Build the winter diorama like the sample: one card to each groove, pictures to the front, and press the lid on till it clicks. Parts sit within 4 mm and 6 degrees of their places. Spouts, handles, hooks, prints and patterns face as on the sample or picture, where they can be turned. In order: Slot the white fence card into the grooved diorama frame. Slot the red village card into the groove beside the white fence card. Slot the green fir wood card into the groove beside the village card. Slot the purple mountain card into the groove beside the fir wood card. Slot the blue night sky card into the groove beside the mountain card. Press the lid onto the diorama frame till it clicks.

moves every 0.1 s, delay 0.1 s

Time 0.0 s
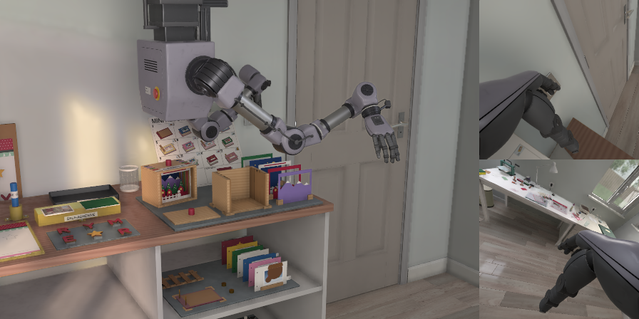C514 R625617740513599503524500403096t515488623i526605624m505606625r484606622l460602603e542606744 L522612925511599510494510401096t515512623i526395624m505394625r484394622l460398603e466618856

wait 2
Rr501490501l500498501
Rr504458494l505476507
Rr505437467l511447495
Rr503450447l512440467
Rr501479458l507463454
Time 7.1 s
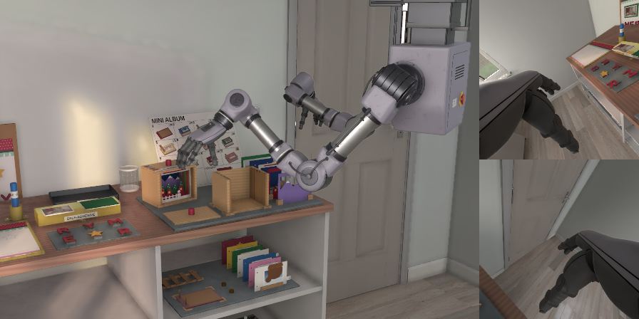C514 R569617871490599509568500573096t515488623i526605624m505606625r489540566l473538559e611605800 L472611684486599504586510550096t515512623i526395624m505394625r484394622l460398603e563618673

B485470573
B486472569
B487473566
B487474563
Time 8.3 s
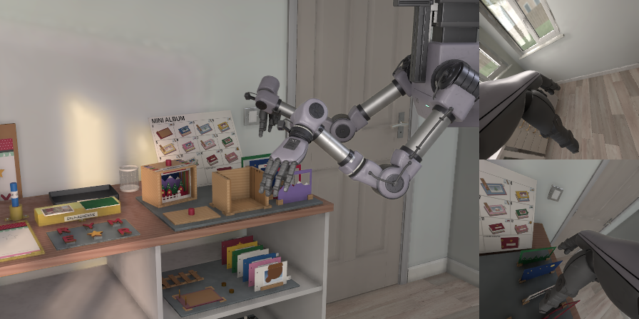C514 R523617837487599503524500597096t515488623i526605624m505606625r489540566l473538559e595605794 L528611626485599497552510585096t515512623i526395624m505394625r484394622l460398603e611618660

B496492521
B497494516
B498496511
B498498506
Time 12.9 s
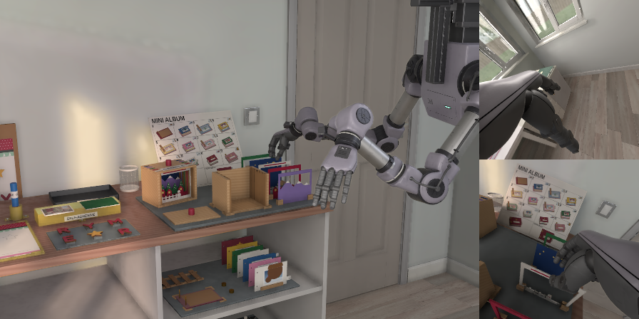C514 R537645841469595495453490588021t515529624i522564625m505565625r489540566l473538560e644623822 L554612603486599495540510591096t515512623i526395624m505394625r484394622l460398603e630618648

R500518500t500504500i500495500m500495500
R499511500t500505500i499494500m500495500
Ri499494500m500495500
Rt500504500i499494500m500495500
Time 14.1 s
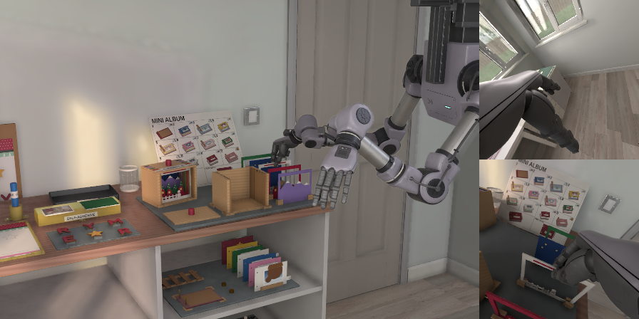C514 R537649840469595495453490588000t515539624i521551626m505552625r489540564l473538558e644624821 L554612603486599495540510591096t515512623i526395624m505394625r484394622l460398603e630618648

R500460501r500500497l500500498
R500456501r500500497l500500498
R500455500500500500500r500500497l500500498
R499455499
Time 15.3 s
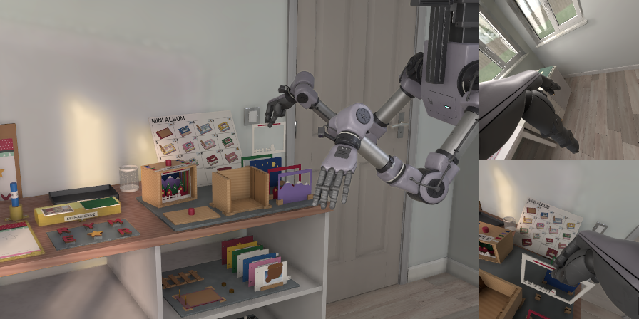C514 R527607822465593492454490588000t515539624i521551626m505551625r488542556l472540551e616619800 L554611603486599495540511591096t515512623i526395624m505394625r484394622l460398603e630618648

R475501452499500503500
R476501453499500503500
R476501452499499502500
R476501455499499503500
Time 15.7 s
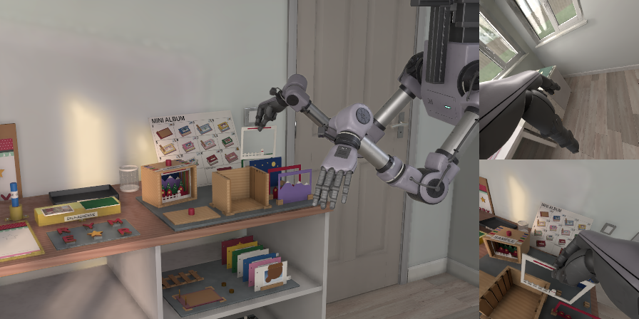C514 R517607802463592491454490588000t515539624i521551626m505551625r488542556l472540551e609616777 L554612603486599495540511591096t515512623i526395624m505394625r484394622l460398603e630618648

R479503460499500503500
R486506471
R491508483
R496506493
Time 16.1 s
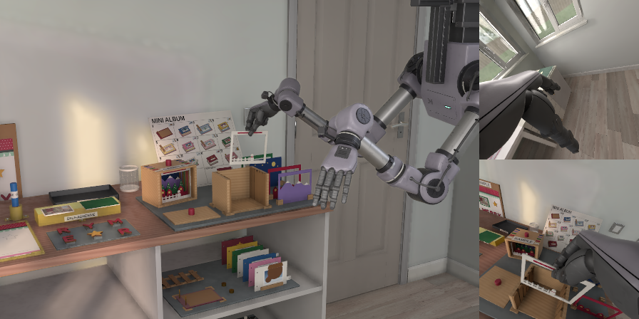C514 R509608787460591490454489588000t515539624i521551626m505551625r488542556l472540551e607613766 L554611603486599495540511591096t515512623i526395624m505394625r484394622l460398603e630618648

hold
hold
R500500500
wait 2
R500506499500501501500
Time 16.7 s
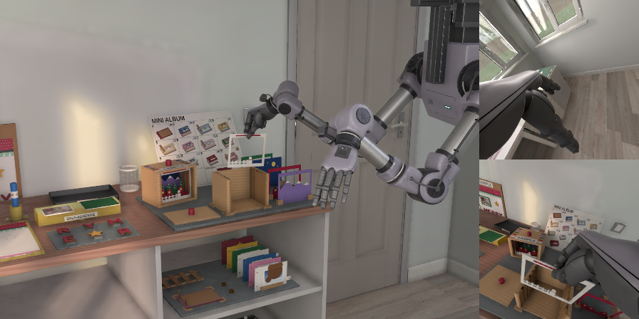C514 R508609786460591490454489588000t515539624i521551626m505551625r488542556l472540551e607613766 L554612603486599495540510591096t515512623i526395624m505394625r484394622l460398603e630618648

R500512498500502502500
R500515498
R500514499
R500511500
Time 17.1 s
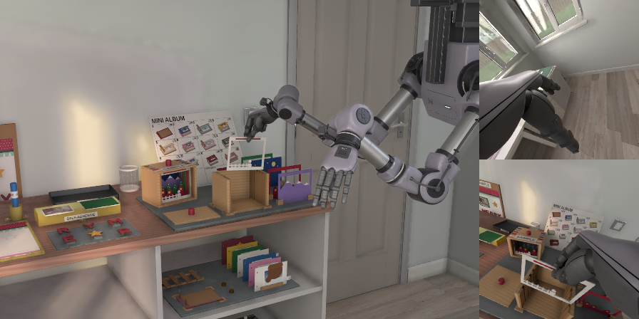C514 R508614785458590491456489589000t515539624i521551626m505551625r488542556l472540551e610615765 L554612603486599495540510591096t515512623i526395624m505394625r484394622l460398603e630618648

R500509500
R501506501
R502504502501500500500
R503502502
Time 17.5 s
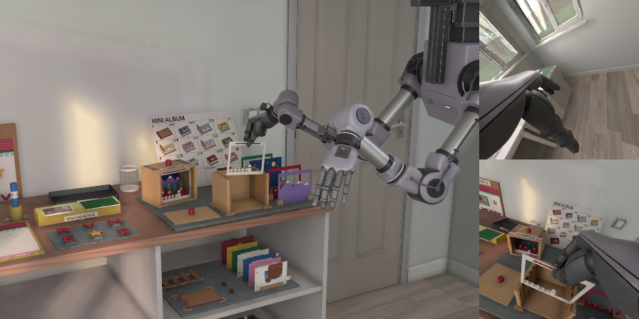C514 R508617785458590491456488589000t515539624i521551626m505551625r488542556l472540551e611617766 L554611603486599495540510591096t515512623i526395624m505394625r484394622l460398603e630618648

R502501501501500499500
R499502499501500498500
R496502498501500497500
R496503498502500496500
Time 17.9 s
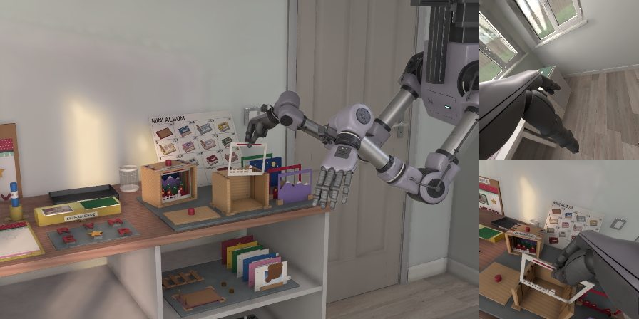C514 R509618786460591492455488589000t515539624i521551626m505552625r488542556l472540551e611616765 L554612603486599495540510591096t515512623i526395624m505394625r484394622l460398603e630618648

R496505498502500496500
R496506497502500497500
R496507497501500497500
R496508498501500498500
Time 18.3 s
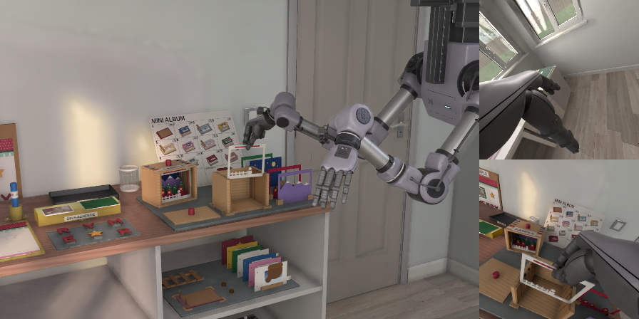C514 R507620785464593495455488588000t515539624i521551626m505552625r488542556l472540551e609614765 L554612603486599495540510591096t515512623i526395624m505394625r484394622l460398603e630618648

R497508499501500499500
R498506499
hold
hold
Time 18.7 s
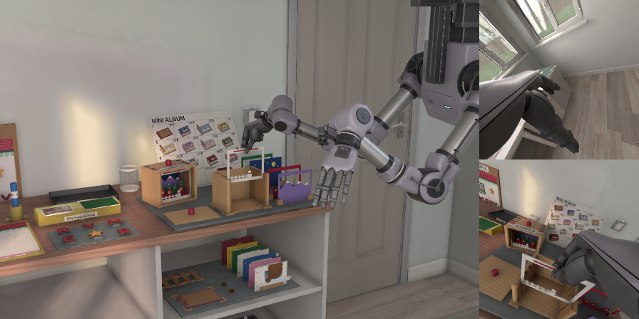C514 R506623784466594496455488588000t515539624i521551626m505552625r488542556l472540551e609614764 L554612603486599495540510591096t515512623i526395624m505394625r484394622l460398603e630618648

hold
R500508500
R500517500
R500526500
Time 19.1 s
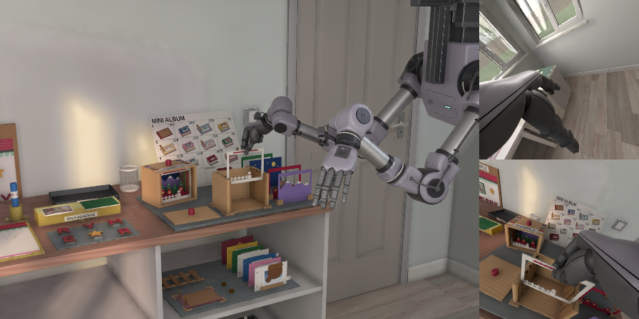C514 R506626784466594496454488588000t515539624i521551626m505551625r488542556l472540551e610615765 L554612603486599495540510591096t515512623i526395624m505394625r484394622l460398603e630618648

R500530500
R500533499
R500534499
R500530499
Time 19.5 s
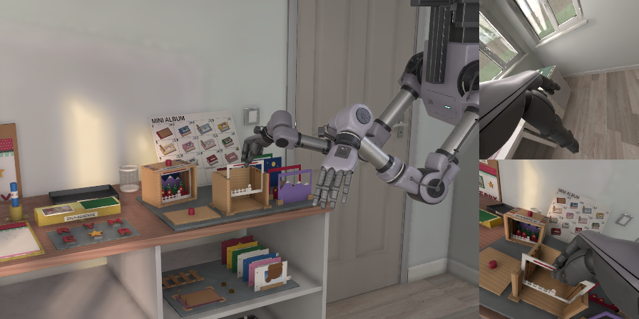C514 R506640784466594496455488588000t515539624i521551626m505551625r488542556l472540551e613618766 L554612603486599495540510591096t515512623i526395624m505394625r484394622l460398603e630618648

R500526500
R500519500
R500512500
R499505500
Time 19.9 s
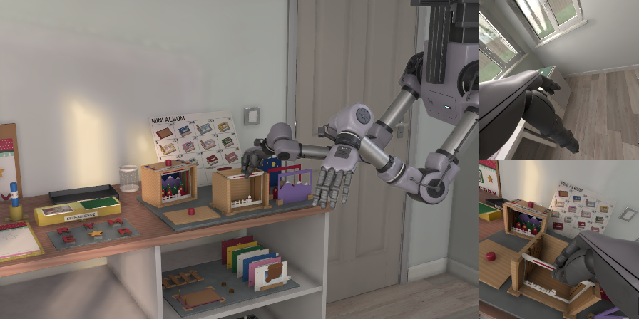C514 R506648784466594496455488588000t515539624i521551626m505551625r488542556l472540551e614619766 L554612603486599495540510591096t515512623i526395624m505394625r484394622l460398603e630618648

hold
R500500500
R500500500
Rt502510497i500494498m500497498r500501500
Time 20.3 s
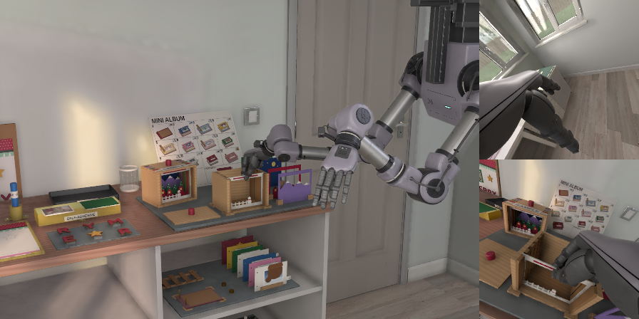C514 R506648784466594496455488588000t515539624i521551626m505551625r488542556l472540551e614619766 L554612603486599495540510591096t515512623i526395624m505394625r484394622l460398603e630618648

R500499500t501503499i500498499m500499499
R500497500t500499500i500501500m500501500r500499500
R500491500r500499500
R500484501t500499500i500501500m500501500
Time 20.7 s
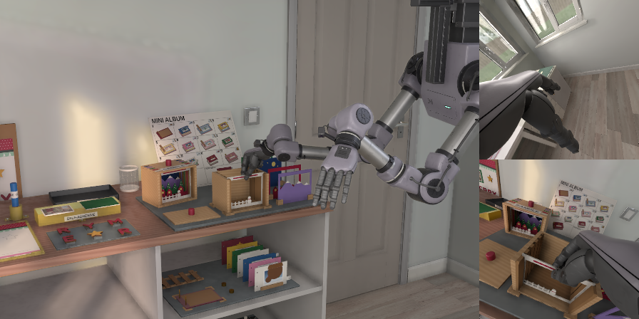C514 R506647784466594496454488588001t515537625i521553626m505553625r488542556l472540551e614619766 L554612603486599495540510591096t515512623i526395624m505394625r484394622l460398603e630618648

R504477505i500501500m500501500
R510475511500500499500t500497500i500503500m500503500
R521482521t500494500i501507500m500507500r500499503l500499502
R529491529t500491500i501511500m500510500r500499505l500499504
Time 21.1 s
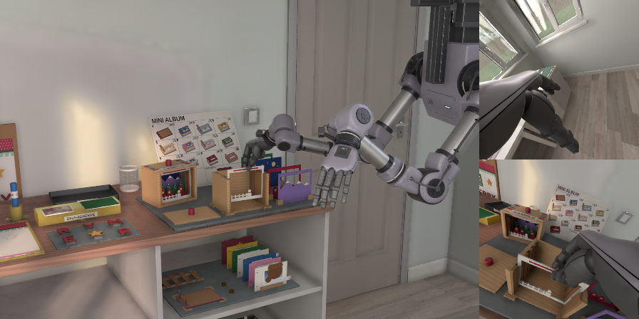C514 R510638788466594496455488588007t515534625i521556626m505556625r488541556l472539552e616621768 L554611603486599495540510591096t515512623i526395624m505394625r484394622l460398603e630618648

R535498535500499499500t500492500i501510500m500509500r500500507l501498505
R537500538r500499506l500499505
R538500539500500499500t500499500r500499505l500499504
R537500539500500498500t500501500
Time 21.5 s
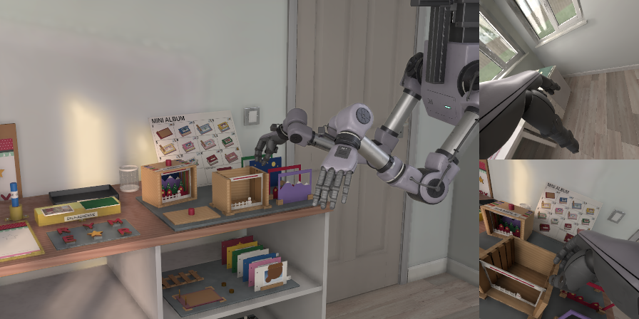C514 R525637804467594495454488588023t515527625i522566626m505565625r489540564l473538558e628628781 L554612603486599495540510591096t515512623i526395624m505394625r484394622l460398603e630618648

R536500538
R536502538
R535507535500500499500
R531512531
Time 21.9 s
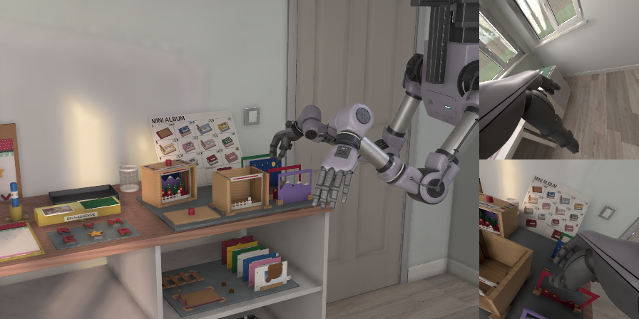C514 R540638819469595495453489588023t515528625i522566626m505565625r489540566l473537559e642631802 L554612603486599495540510591096t515512623i526395624m505394625r484394622l460398603e630618648

R519515519500500499500
R508516508
R501511502
R500505501
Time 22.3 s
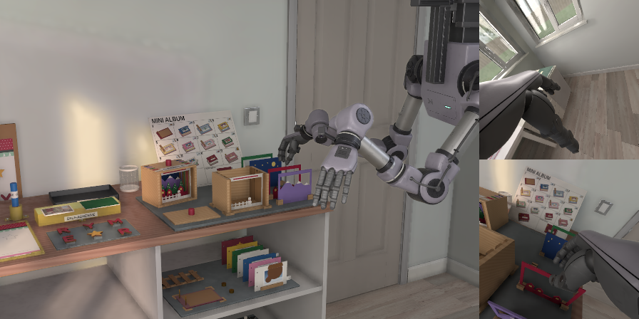C514 R545644824469595495453490588023t515528625i522566626m505565625r489540566l473537559e649630809 L554611603486599495540510591096t515512623i526395624m505394625r484394622l460398603e630618648

hold
hold
hold
R500507500t500504500i499494499m500497500
R500514500t500506500i499493499m500495500
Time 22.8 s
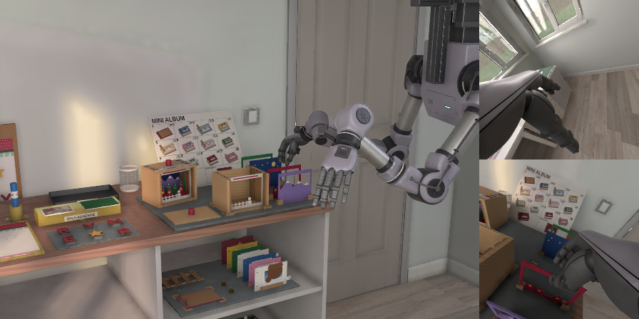C514 R545645824469595495453489588022t515528625i522566626m505565625r489540566l473537559e650630809 L554612603486599495540510591096t515512623i526395624m505394625r484394622l460398603e630618648

R500517500i499494500m500495500
R500515500t500505500i500495500m500495500
R500508500t500505500i500495500m500495500
Rt500505500i499494500m500495500
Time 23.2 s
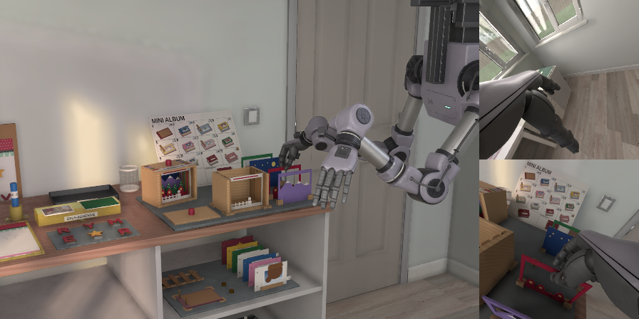C514 R545651824470595495453490588008t515535625i521558625m505559625r489540566l473537559e651631808 L554612603486599495540510591096t515512623i526395624m505394625r484394622l460398603e630618648

R500500500t500505500i499495500m500495500
Rt500505500i500495500m500495500
Rt500502499i500498499m500499499
R500499500t501506497i500496498m500499498r500501499
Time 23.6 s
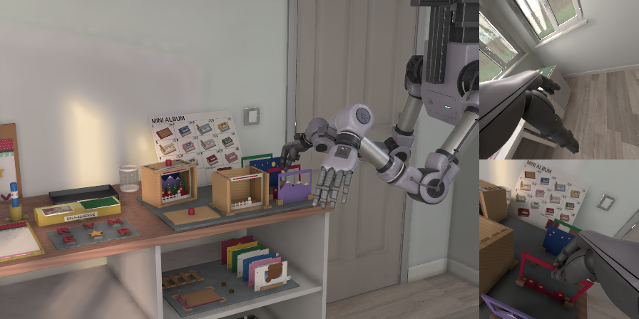C514 R546651824469595495453489588000t515539625i521553626m505553626r489540566l473537559e651631808 L554612603486599495540510591096t515512623i526395624m505394625r484394622l460398603e630618648

R500492500t501510496i500494497m500497498r500500497l500500498
R500481500t502514495m500496498
R499468500i500497498m500497499r500500497l500500497
R499460500i500498498r500500497
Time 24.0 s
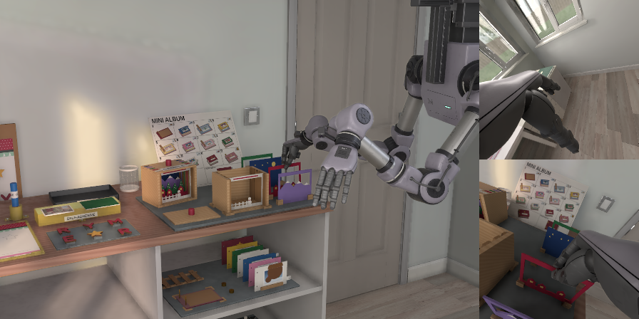C514 R546646824469595495453489588000t515538624i521550625m505552624r489540563l473537557e649630809 L554612603486599495540510591096t515512623i526395624m505394625r484394622l460398603e630618648

R500454501t502512496i500498498l500500498
R500454500i500498498r500500497l500500498
R499454499
R496456497t502513495i500498498r500501497l500501498
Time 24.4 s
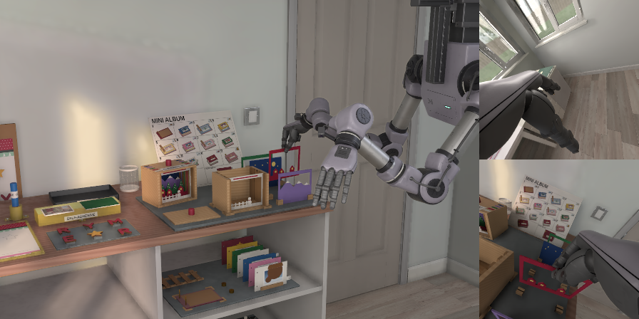C514 R546627824469595495453489588000t515538624i521550625m505552624r489540559l473537554e641627813 L554612603486599495540510591096t515512623i526395624m505394625r484394622l460398603e630618648

R490459493
R483463486t502512496i500498498r500501498l500501498
R474472477499500501500
R466479470498500503500
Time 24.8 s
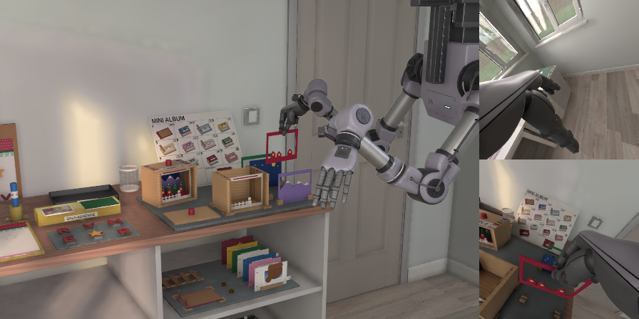C514 R541611820469595495453490588000t515538624i521550625m505552624r488541557l473538552e625623804 L554612603486599495540511591096t515512623i526395624m505394625r484394622l460398603e630618648

R460489465498500503500t502513496i500498498m500497498r500502499l500501499
R459496464499500503500
R460500464499500503500
R460501464499500504500
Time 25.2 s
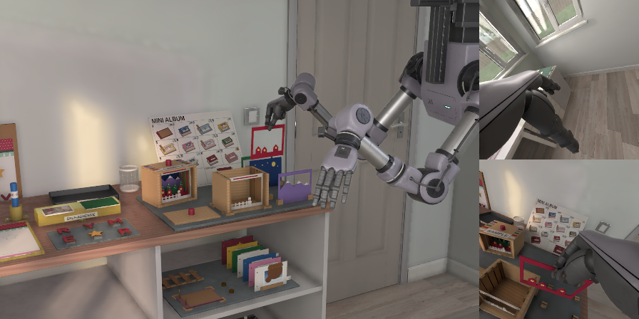C514 R524607806466594492453490588000t515538624i521550625m505552624r488543555l472539551e611618782 L554612603486599495540511591096t515512623i526395624m505394625r484394622l460398603e630618648

R461501466498500504500
R465503469498500503500
R474505478
R485508487
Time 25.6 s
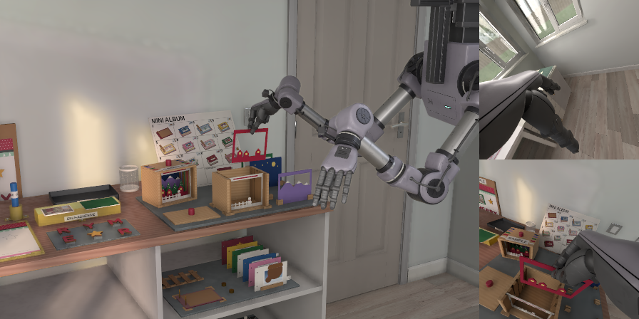C514 R508607792462592490454490588000t515538624i521550625m505552624r488543555l472539551e605612771 L554611603486599495540511591096t515512623i526395624m505394625r484394622l460398603e630618648

R494506495500500501500
R498503498
hold
hold
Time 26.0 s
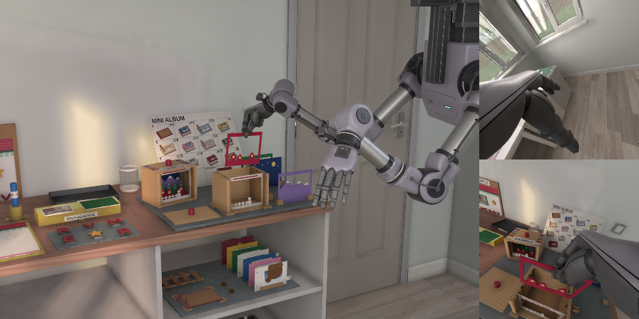C514 R506609790461592490454490588000t515538624i521550625m505552624r488543555l472539551e605612770 L554612603486599495540510591096t515512623i526395624m505394625r484394622l460398603e630618648

R500500500
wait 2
R500501500498502500500
R500502500497505500500
R500506500496506500500t503512496i500498498l500501500
